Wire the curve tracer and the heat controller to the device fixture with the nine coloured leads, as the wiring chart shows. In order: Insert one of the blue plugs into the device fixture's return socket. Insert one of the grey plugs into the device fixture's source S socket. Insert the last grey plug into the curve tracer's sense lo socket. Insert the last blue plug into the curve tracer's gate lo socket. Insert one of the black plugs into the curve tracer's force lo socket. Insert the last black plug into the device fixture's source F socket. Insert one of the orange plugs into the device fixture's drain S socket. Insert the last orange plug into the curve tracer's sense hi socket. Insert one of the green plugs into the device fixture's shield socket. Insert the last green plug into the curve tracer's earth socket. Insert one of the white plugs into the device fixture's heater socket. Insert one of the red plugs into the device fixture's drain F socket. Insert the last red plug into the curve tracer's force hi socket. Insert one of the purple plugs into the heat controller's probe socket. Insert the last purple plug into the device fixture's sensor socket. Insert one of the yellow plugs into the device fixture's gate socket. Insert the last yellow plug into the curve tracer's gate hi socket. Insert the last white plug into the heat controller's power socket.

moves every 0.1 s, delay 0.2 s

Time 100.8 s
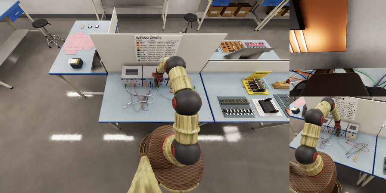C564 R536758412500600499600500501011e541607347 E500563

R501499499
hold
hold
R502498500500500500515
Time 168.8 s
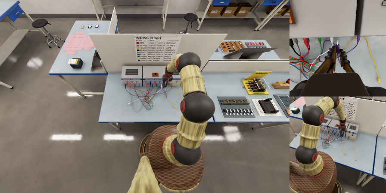C564 R556745403500600501600500501011e552593337 E500563

hold
hold
R501497504500499500500
R501496508
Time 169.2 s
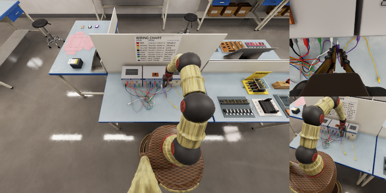C564 R556745403500600501600500501011e552594337 E500563

R501496509500499500500
R501498507
R501498506
R500498505
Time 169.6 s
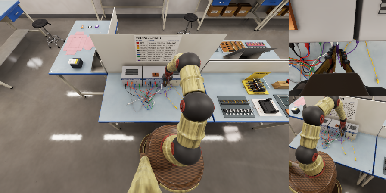C564 R556745407500600500600500502011e552595339 E500563

hold
R500498501
hold
hold
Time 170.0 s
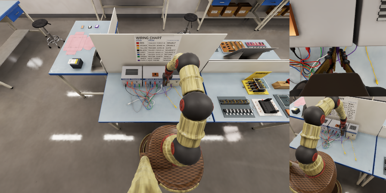C564 R556745409500600500600500502011e552596339 E500563

R500497506
R499496512
R499495516
R500494514
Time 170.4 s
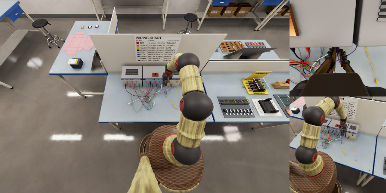C564 R556745410500600500600500502011e552597341 E500563

R500496508
R500499500
R499499498
hold
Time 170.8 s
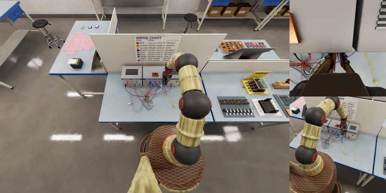C564 R556745412500600499600500502011e552598341 E500563

hold
R500498498500500501515
hold
hold
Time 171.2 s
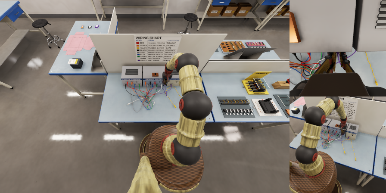C564 R556745412500600501600500502011e552597340 E500563

hold
hold
R500499499
R500493496
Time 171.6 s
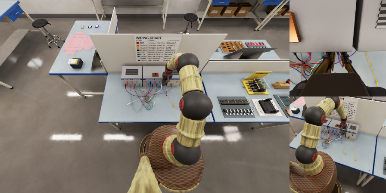C564 R556745411500600500600500502026e552597340 E500563

R501483490
R503476479501503500500
R507478465501510500500
R510487460500521500500
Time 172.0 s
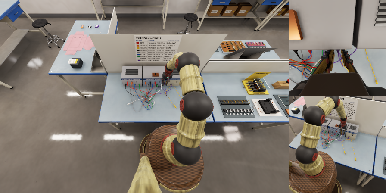C564 R556740408500600501600500502026e552590336 E500563

R512497466499533500500
R513503473498541500500
R514505475499544501500
R514505475499544500500
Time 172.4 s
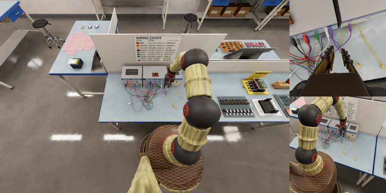C564 R560737395500600501594500465026e555583331 E500563

R514505474499544500500
R513505474500544500500
R513504475500544500500
R513505475500543500500
